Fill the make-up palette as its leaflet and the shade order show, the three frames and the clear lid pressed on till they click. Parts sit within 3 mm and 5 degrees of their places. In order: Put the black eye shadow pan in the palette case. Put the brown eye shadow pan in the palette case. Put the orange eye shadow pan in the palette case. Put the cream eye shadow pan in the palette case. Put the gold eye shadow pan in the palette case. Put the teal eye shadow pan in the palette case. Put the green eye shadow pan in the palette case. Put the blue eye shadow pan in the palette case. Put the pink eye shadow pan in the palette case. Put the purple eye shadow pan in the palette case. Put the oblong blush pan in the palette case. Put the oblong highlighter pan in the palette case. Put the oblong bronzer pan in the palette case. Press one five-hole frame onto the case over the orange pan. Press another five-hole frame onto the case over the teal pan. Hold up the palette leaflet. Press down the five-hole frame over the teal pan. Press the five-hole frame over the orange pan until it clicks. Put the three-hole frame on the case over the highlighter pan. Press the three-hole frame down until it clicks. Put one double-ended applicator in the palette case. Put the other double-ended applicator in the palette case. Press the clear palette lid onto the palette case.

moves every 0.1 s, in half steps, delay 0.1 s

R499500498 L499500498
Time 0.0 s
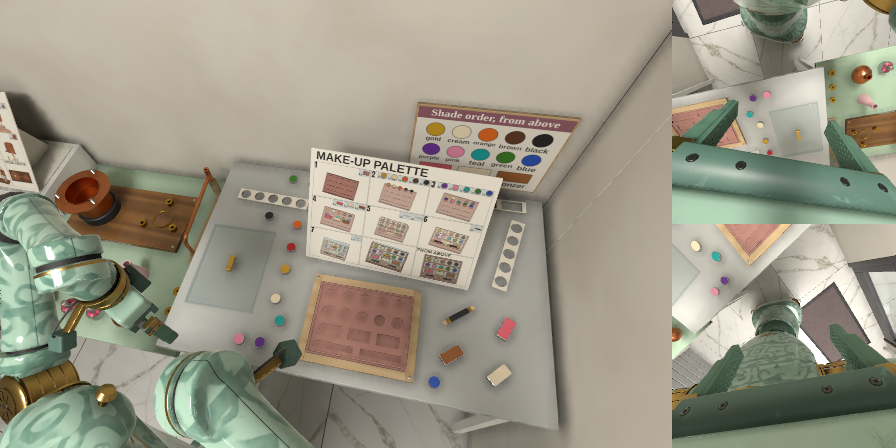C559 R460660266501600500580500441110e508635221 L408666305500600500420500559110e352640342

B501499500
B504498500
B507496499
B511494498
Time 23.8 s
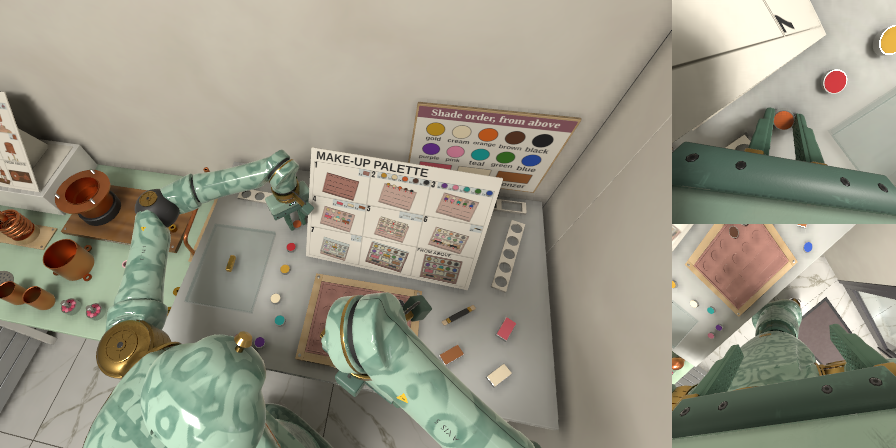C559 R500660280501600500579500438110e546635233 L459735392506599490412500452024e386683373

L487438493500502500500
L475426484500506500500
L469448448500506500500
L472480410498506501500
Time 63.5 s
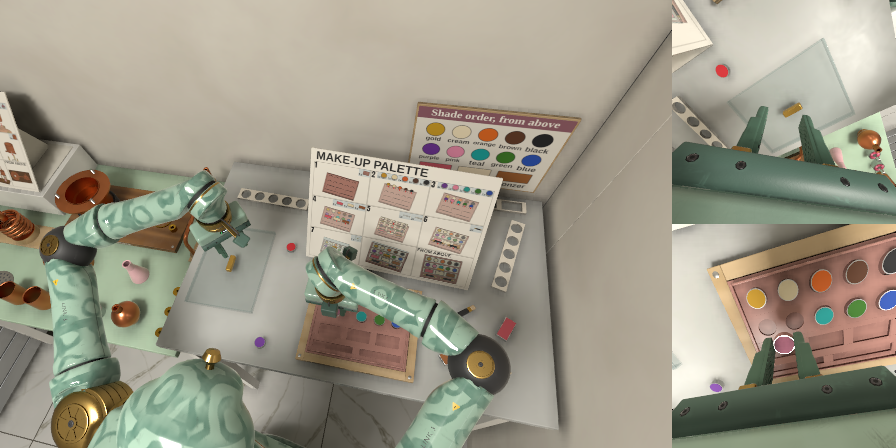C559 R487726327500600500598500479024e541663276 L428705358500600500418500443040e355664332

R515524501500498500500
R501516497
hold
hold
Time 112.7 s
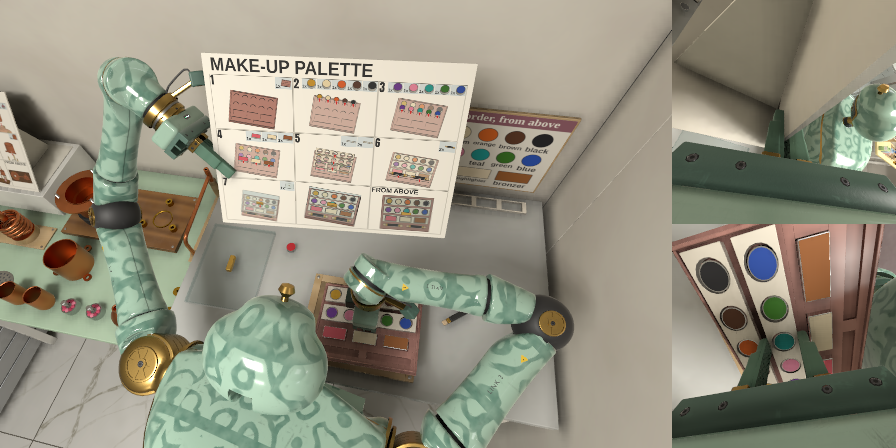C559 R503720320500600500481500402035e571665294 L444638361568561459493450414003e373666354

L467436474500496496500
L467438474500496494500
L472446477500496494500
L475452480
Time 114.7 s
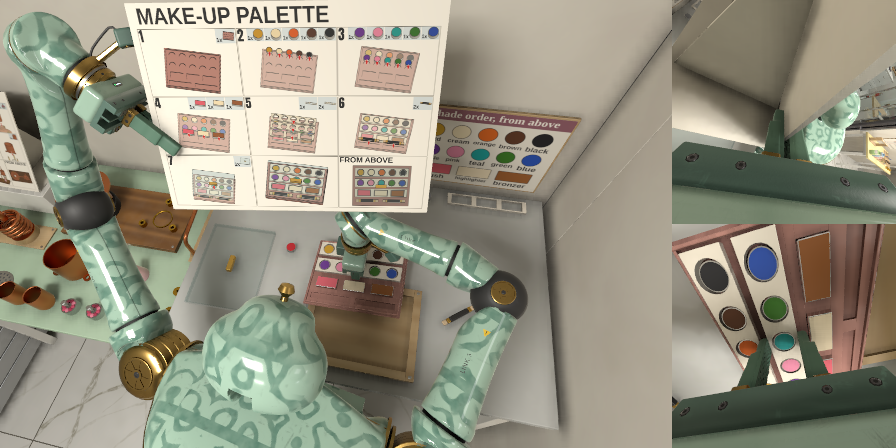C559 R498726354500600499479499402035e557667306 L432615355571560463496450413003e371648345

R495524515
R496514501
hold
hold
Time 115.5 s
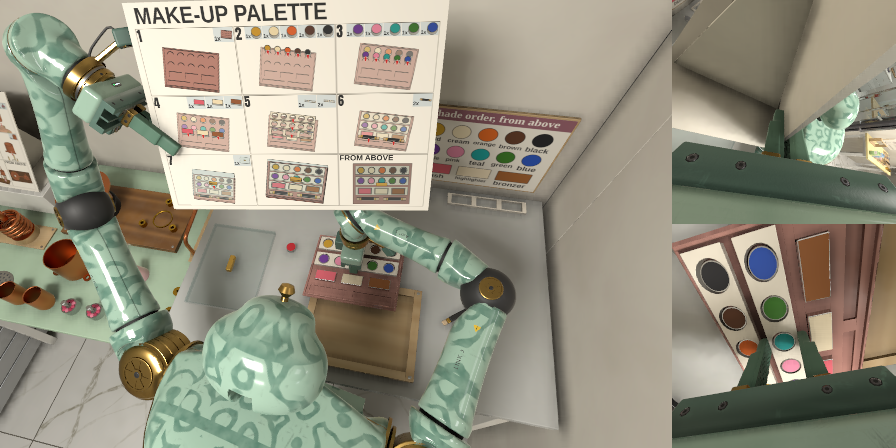C559 R498730359500600500478500402035e553670309 L432615355572559463496450414003e371648345

R498486494504500505500
R498484494505500509500
R496484491504500511500
R498488479503500507500
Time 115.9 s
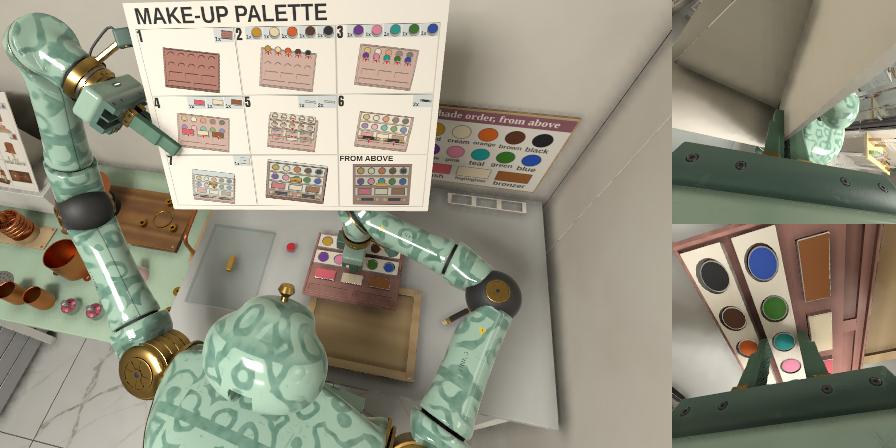C559 R497727358494600503478502402035e557670307 L432615355572559463496450414003e371648345

R501490468501500504500
R502492454501498502500e517520494
R503496445e522522490
R504500437e523516487
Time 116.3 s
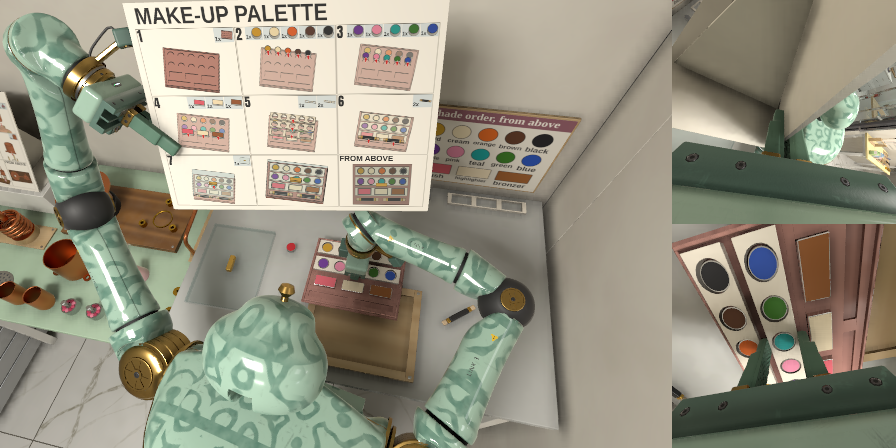C559 R498726350492600504479503402035e562672304 L432615355572559463496450414003e371648345

R503500430498498501500e527510481
R505502430
R505502430
R504504437
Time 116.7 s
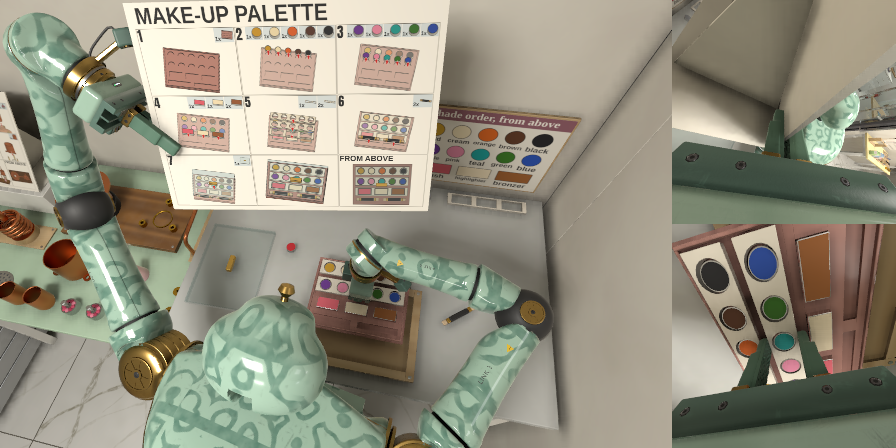C559 R499727337491600504480502402035e567672300 L432615355572559463496450414003e371648345

R503506445
R501508457500498500500
R499508468
R498508479
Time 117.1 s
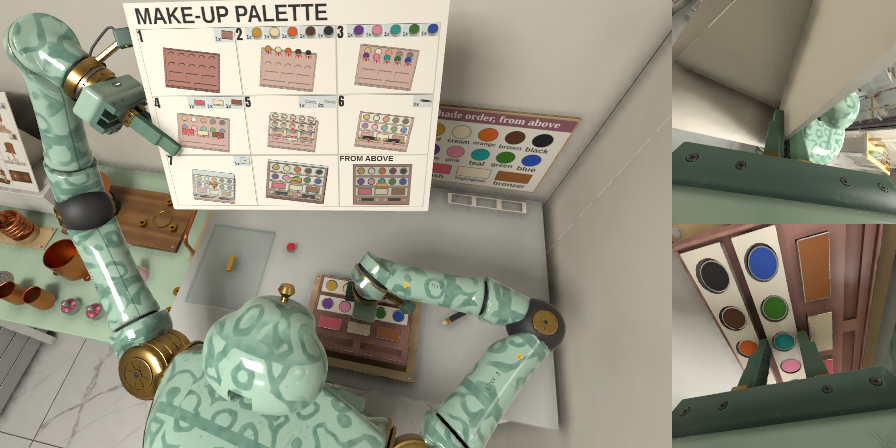C559 R500729326491599504481503402035e572674296 L432615355572559463496450414003e371648345

R499506487
hold
hold
hold
R496500495498500501500
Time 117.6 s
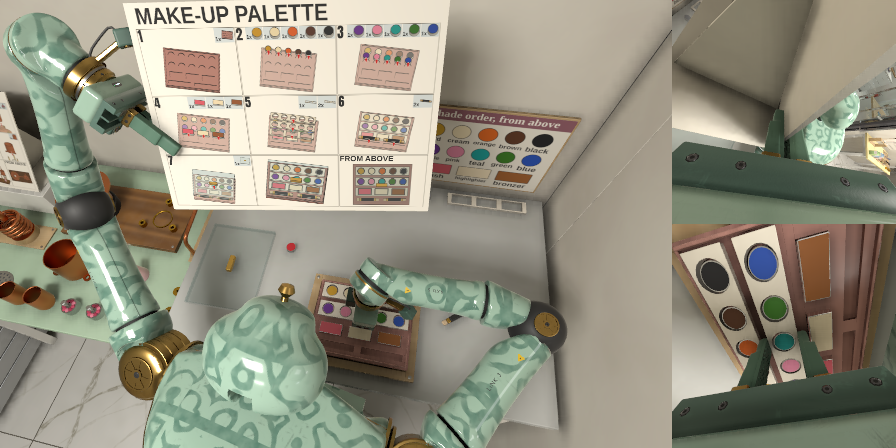C559 R501730325491600504481502402035e573675295 L432615355572559463496450414003e371648345

R494502496496500501500
R495504498
R497504497
R498504494
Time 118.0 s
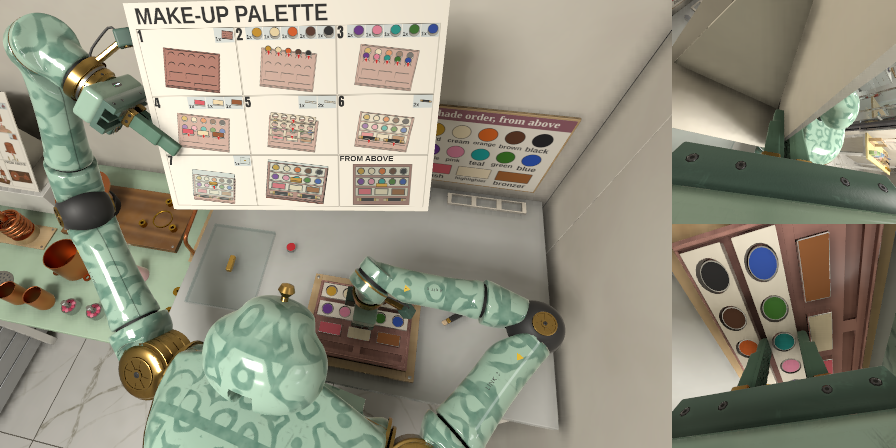C559 R500731325490600502481500402035e572676296 L432615355572559463496450414003e371648345

R498504494
hold
R497504497
R497504497
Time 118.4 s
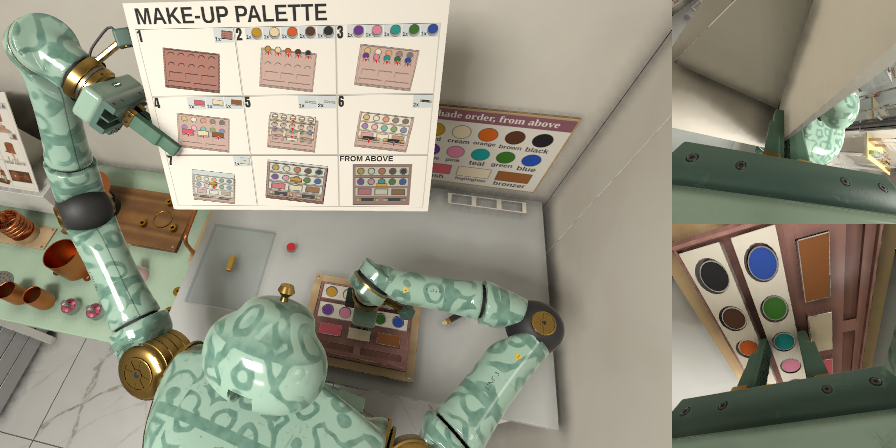C559 R500732325491600503481501402035e572676296 L432615355572559463496450414003e371648345

R497504497
R499506496
R499508496
hold
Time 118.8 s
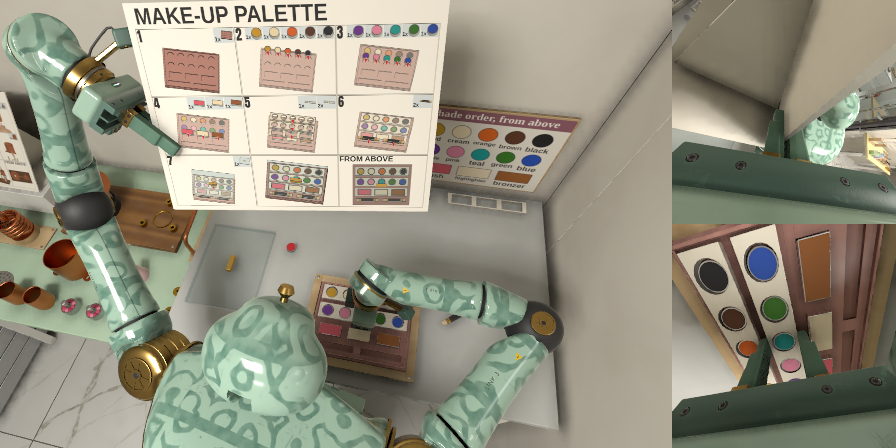C559 R500732325491600503481501402035e572676296 L431615354572559463496450414003e371648345

hold
R497504497
R497500497
hold
R494500496
hold
R495502498
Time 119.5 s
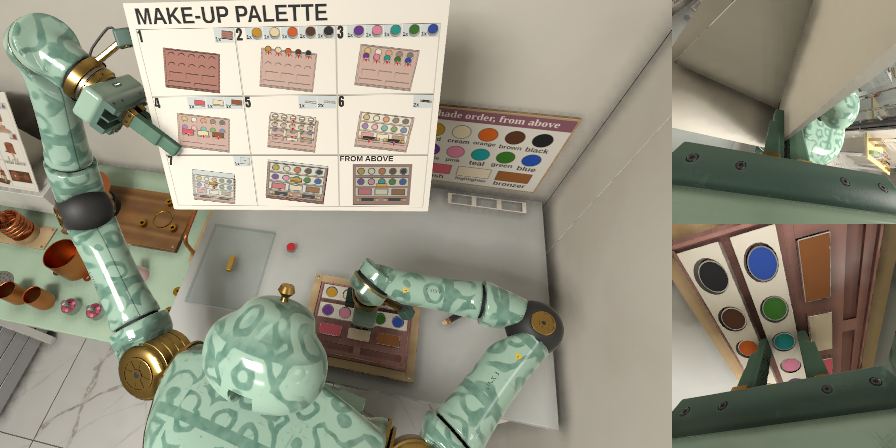C559 R500732325491600503481501402035e572676296 L432615355572559463496450414003e371648345

R497502497
R499502496
R499502496
R499504496
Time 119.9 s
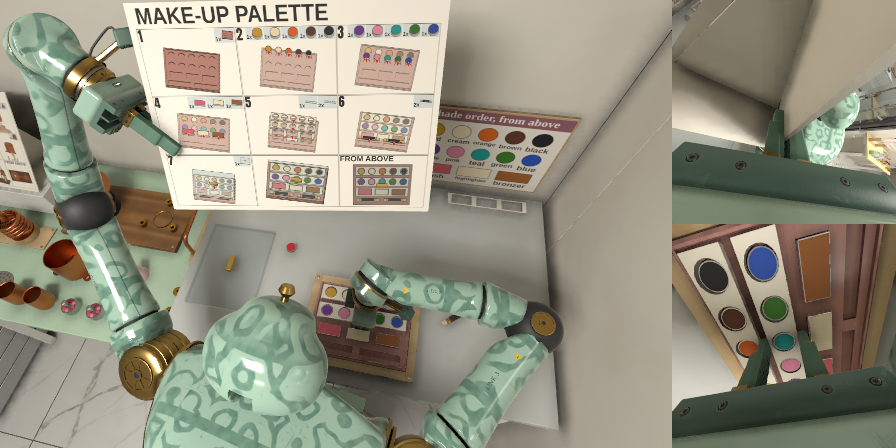C559 R500733325489599503481501402035e572677296 L432615354572559463496450414003e371648345

hold
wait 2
R499506496499500498510
R498504494499500498503
hold
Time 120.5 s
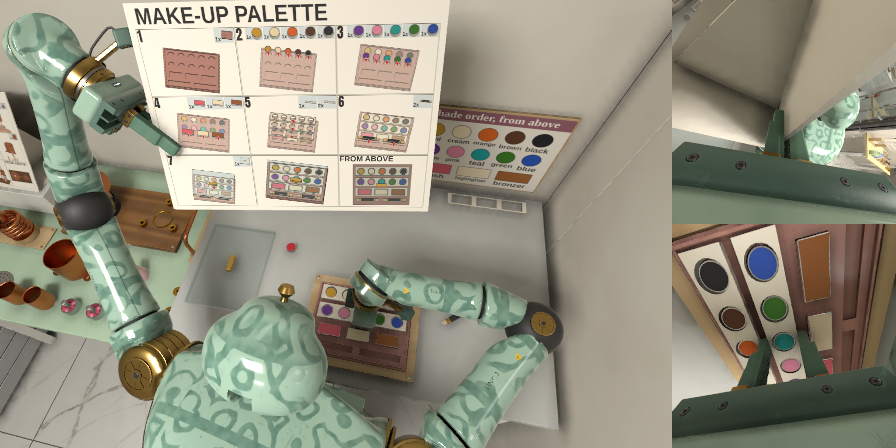C559 R500733325490599502481500402041e572677296 L431615354572559463496450414003e371648345

hold
R496498495
hold
hold
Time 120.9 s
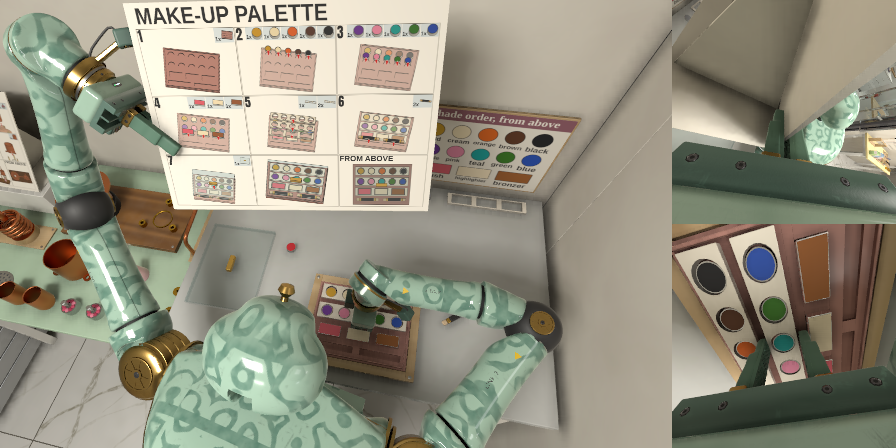C559 R500734325490600502481500402038e572677296 L432615355572559463496450414003e371648345

hold
R499500496
R499498496
R499496496
R497494497
hold
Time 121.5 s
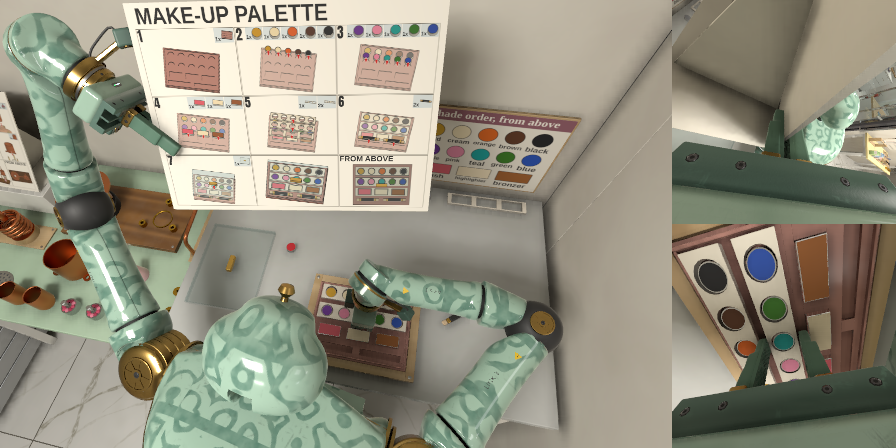C559 R500733325490600502481500402038e572677296 L432615354572559463496450414003e371648345

hold
hold
R499496496
R499492496499500498500
R499492496498500488500
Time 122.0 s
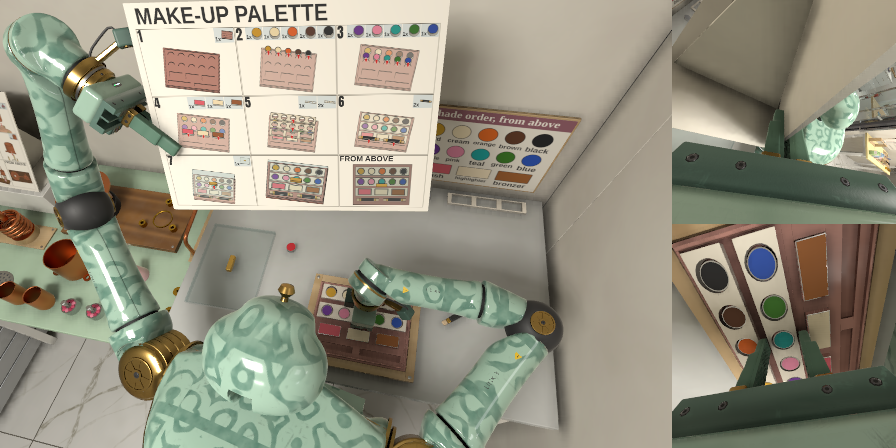C559 R500732325490600502481500402038e572676296 L432615355572559463496450414003e371648345

R499494496495500481500
R497498497497500486500
hold
hold
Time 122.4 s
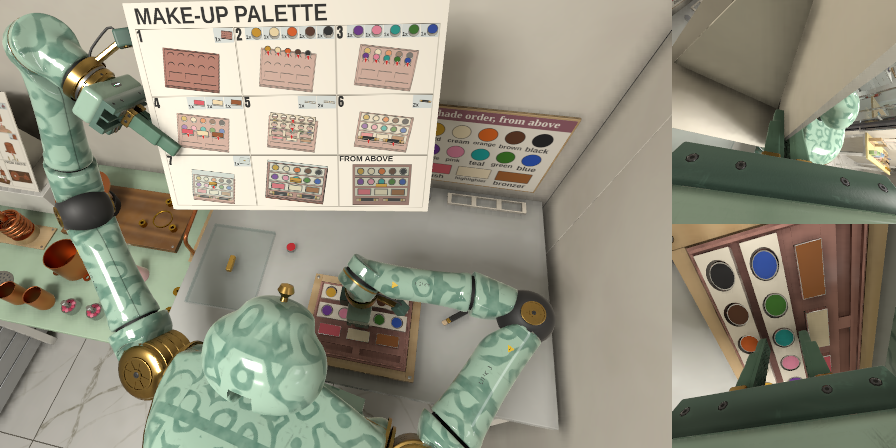C559 R500731325500600500481500402038e568672299 L431615355572559463496450414003e371648345

R499500496500500500482
hold
hold
hold
